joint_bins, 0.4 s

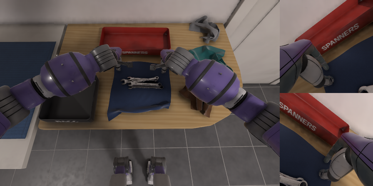R joints 51 31 -53 100 9 -68 55, 511 -109 16, 3 0 -100, 100 0 3, 10, tips 15 28 125, 15 64 125, 7 43 74, -10 40 66. L joints 60 32 -65 96 12 -66 64, 524 99 16, 3 0 -100, -100 0 -3, 9, tips 15 -29 125, 15 -63 125, 6 -43 75, -10 -40 67. Torso joints 447. Base. Head 0 66. Camera 138 0 558, 41 0 -91, 0 -100 0

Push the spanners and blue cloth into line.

128 128 128 128 128 128 128 0 128 132 128 129 123 128 128 128 128 128 128 128 128 128 128 128 128 127 128 0 128 124 128 129 133 128 128 128 128 128 128 128 128 128 128 128 128 128
